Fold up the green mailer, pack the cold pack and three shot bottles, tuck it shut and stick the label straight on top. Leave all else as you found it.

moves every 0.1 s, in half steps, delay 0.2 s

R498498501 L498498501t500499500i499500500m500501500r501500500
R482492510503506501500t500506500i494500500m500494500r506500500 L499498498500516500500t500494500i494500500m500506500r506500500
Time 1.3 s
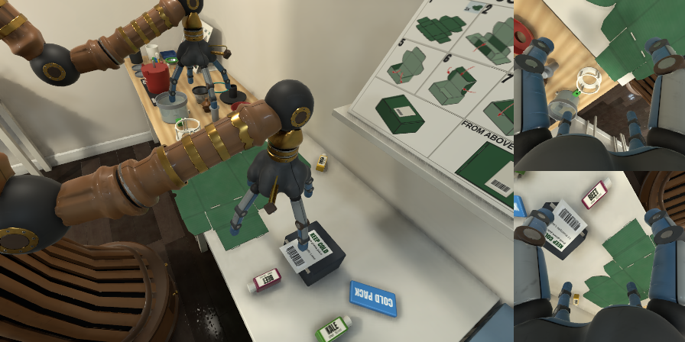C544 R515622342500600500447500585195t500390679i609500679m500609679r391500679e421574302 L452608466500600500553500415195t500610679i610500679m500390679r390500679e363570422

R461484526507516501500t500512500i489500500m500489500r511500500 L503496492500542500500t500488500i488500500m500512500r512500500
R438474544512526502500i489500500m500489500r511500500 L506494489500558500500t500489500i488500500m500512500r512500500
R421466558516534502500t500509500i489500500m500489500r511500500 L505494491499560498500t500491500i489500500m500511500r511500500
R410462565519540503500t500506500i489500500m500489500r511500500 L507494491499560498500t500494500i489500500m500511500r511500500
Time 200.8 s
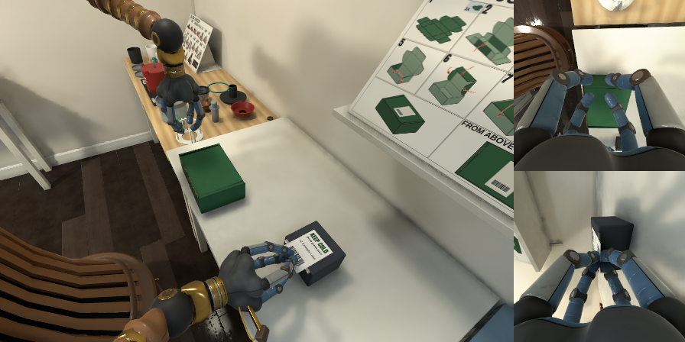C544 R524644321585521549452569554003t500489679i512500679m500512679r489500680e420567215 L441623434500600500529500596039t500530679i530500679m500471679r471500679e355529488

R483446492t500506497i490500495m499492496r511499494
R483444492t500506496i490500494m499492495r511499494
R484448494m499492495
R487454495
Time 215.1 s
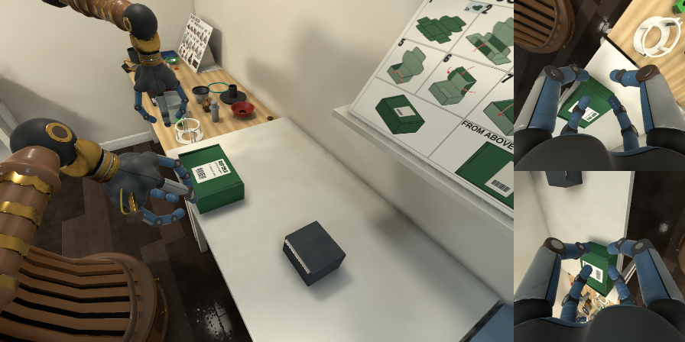C544 R458619347555579528418544538049t500466678i534500679m500535679r466500679e429569224 L426615434500600500462500592060t500540679i540500679m500460679r460500679e338536491

done
